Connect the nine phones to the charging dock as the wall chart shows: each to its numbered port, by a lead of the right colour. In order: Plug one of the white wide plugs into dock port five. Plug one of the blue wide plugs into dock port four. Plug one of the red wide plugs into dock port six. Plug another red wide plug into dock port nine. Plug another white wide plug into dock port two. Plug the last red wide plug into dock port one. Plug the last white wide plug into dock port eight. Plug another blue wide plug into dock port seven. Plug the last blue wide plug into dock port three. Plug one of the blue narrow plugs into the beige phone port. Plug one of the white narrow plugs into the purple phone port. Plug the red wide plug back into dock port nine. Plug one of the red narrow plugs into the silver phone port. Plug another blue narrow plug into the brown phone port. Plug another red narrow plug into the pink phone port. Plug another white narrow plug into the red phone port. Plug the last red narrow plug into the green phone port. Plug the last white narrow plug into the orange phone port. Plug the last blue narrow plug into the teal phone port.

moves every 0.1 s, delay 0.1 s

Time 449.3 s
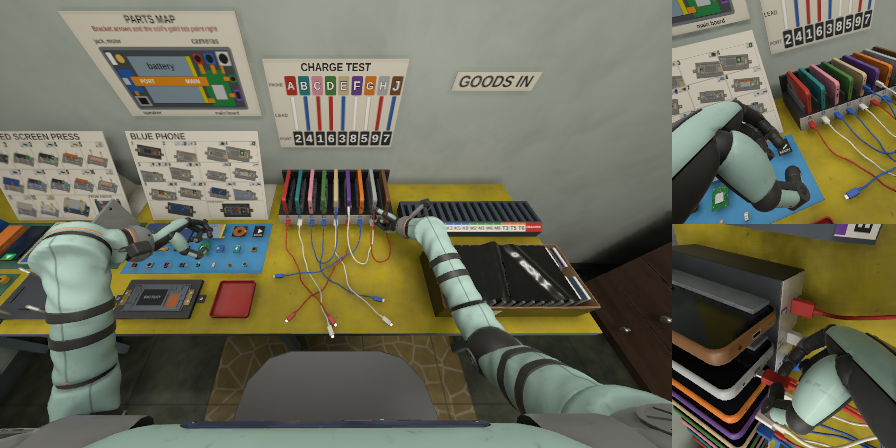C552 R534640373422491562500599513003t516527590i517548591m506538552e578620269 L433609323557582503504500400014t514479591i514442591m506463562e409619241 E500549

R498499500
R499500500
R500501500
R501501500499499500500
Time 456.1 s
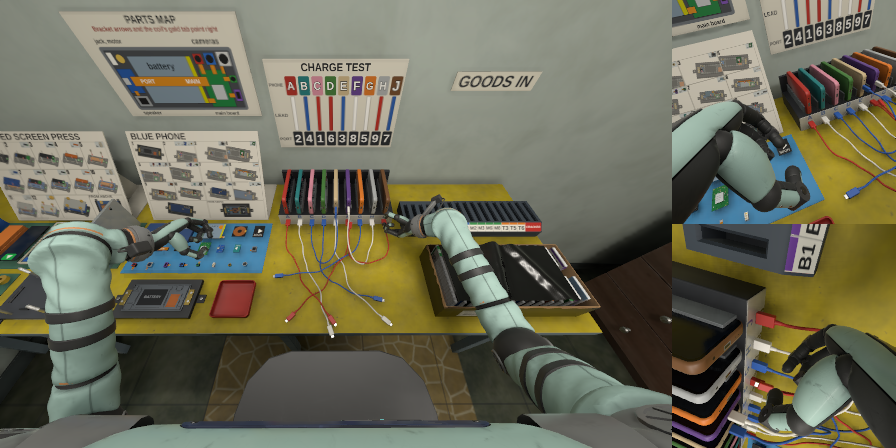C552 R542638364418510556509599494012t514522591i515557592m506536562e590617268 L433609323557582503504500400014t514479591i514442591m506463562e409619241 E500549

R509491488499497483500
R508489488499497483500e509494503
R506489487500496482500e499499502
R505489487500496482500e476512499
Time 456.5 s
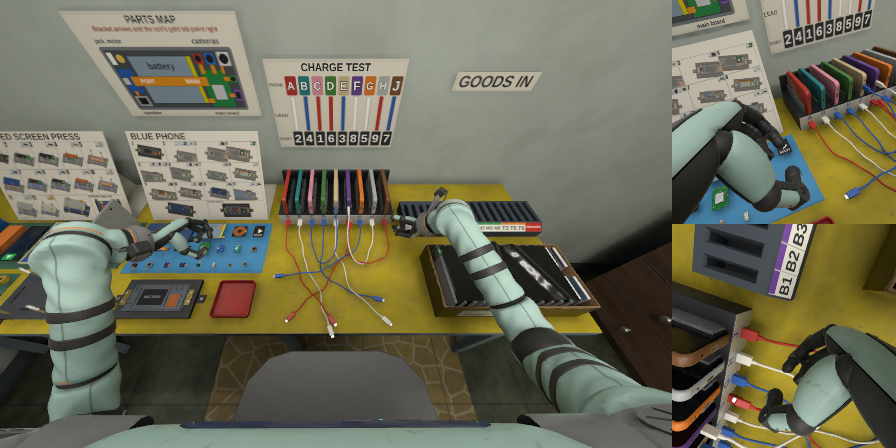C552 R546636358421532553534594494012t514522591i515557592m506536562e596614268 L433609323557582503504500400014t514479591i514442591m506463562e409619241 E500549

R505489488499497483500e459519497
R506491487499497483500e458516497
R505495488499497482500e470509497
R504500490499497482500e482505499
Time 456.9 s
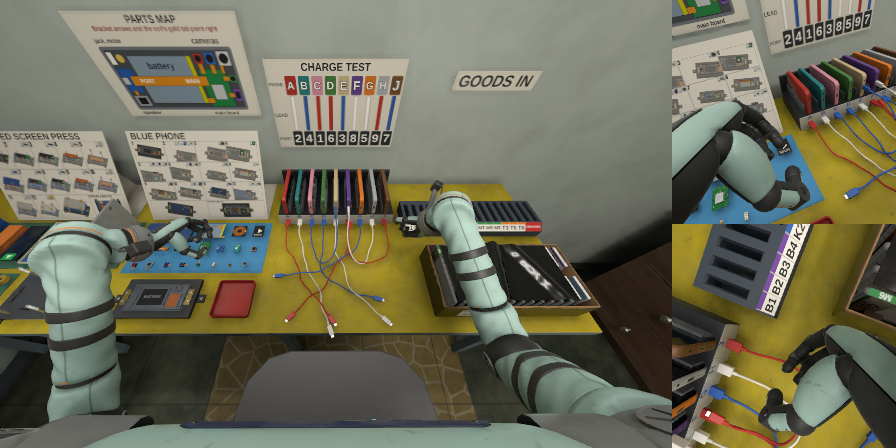C552 R550632352431555548561579496012t514522591i515557592m506536562e581620266 L433609323557582503504500400014t514479591i514442591m506463562e409619241 E500549

R502506495500497482500e490502502
R499511501500497482500e490501504
R497513504500497482500e487500505
R495513505500497482500
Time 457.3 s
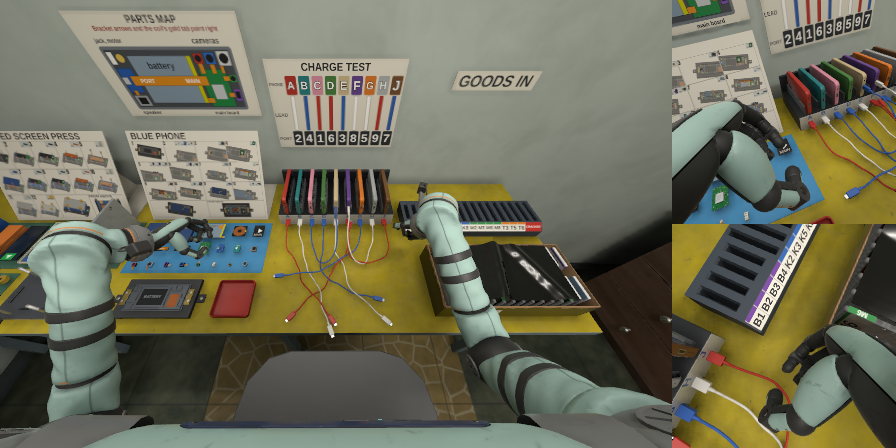C552 R551636351447572545580560499012t514522591i515557592m506536562e575621267 L433609323557582503504500400014t514479591i514442591m506463562e409619241 E500549

R495513505500497482500
R495513505500498483500
R496513505500498483500
R496513504500497483500
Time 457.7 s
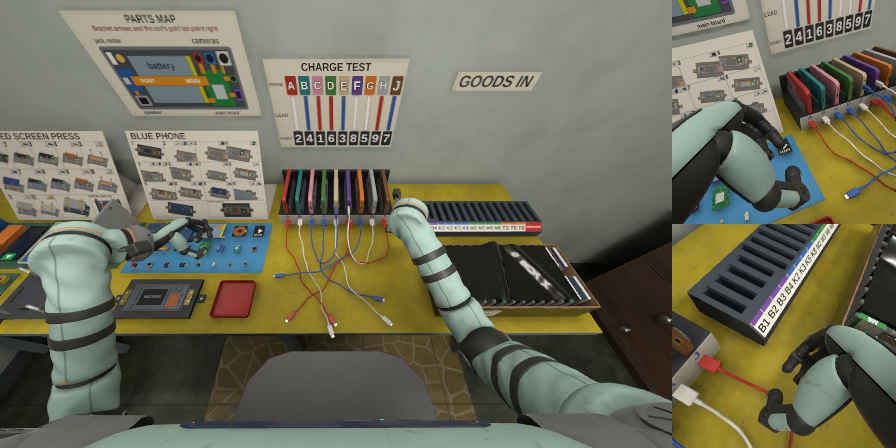C552 R549643354466584543593536502012t514522591i515557592m506536562e574619271 L433609323557582503504500400014t514479591i514442591m506463562e409619241 E500549

R496513504500497483500
R497514504501497483500e498494511
R497515503501497484500e498493511
R498517503500498486500e496494510
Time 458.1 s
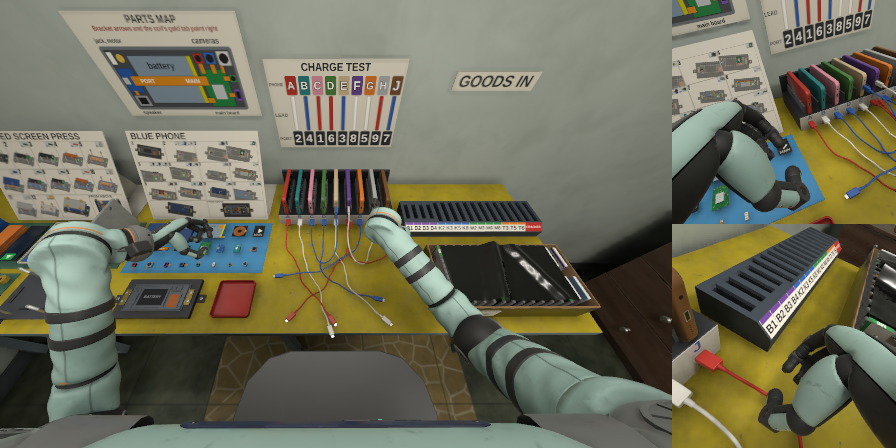C552 R548649356485590542599513506012t514522591i515557592m506536562e572618275 L433609323557582503504500400014t514479591i514442591m506463562e409619241 E500549

R499521504500498492500
R500523504
R501518502
R501511501
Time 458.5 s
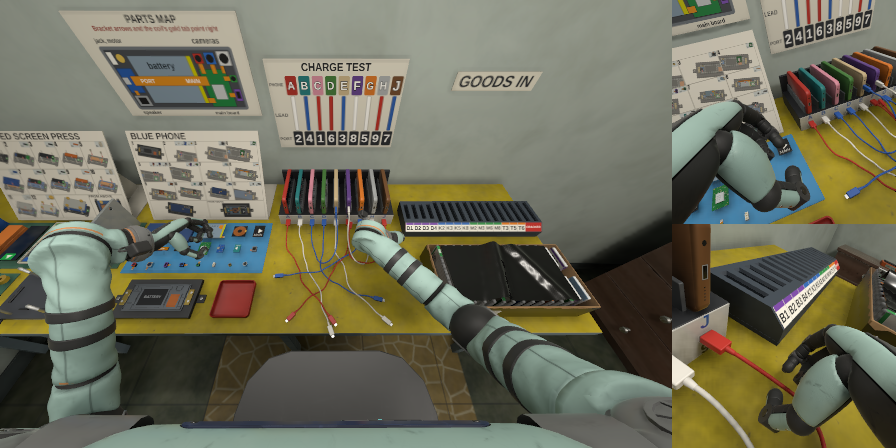C552 R548659358497591542600500509012t514522591i515557592m506536562e571615278 L433609323557582503504500400014t514479591i514442591m506463562e409619241 E500549

R501505500
hold
hold
Rt500503500i500497500
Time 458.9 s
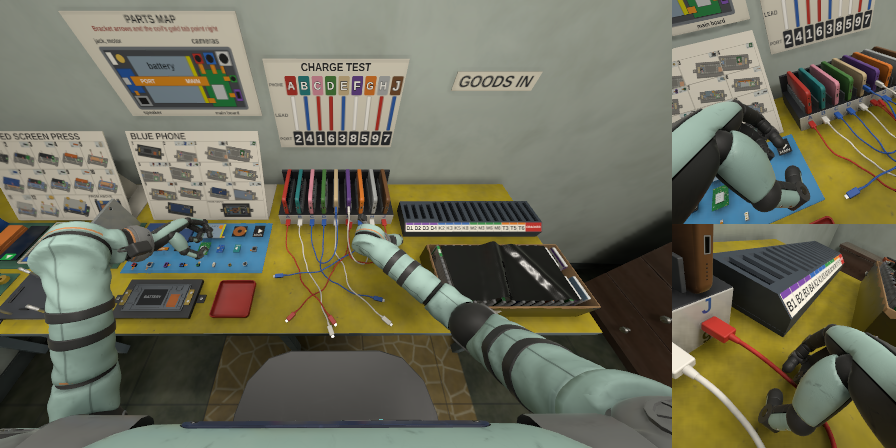C552 R548662358496591542600500509012t514522591i515557592m506536562e571615279 L433609323557582503504500400014t514479591i514442591m506463562e409619241 E500549

Rt500505500i500495500
Ri500495500
Ri500495500
Rt500502500i501495500
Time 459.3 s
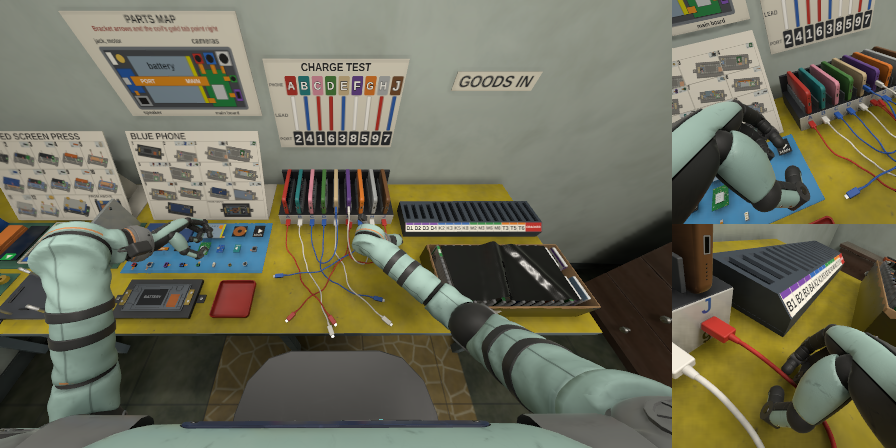C552 R548662358496591542600500509006t514526591i515552592m506536562e571615279 L433609323557582503504500400014t514479591i514442591m506463562e409619241 E500549

Ri501495500
Rt500502500i501495500
Rt500502500i500495500
Rt500504499i500495499
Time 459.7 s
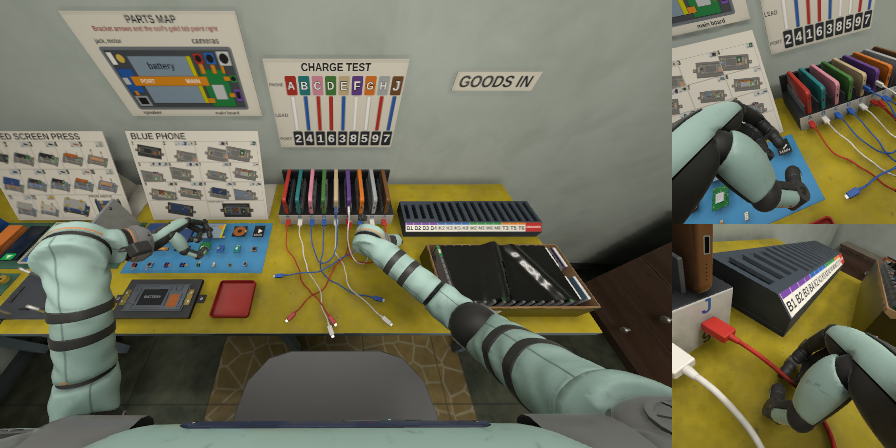C552 R548662358496591542600500509001t514528591i516547592m506536562e571615279 L433609323557582503504500400014t514479591i514442591m506463562e409619241 E500549

Rt500504500i501495499
Rt500504500i501495499
Rt500504500i501496499
Rt500505500
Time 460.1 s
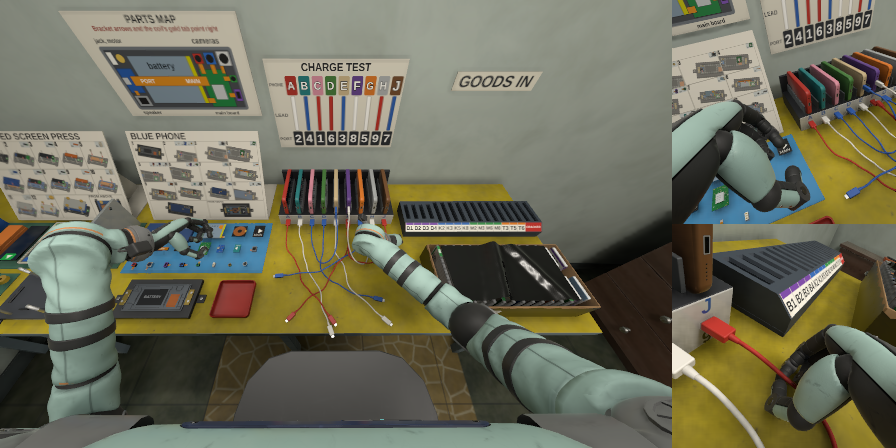C552 R548662358496591542600500509000t515531591i516542592m506536562e571615279 L433609323557582503504500400014t514479591i514442591m506463562e409619241 E500549

hold
Rt500505499
Rt500506499
hold
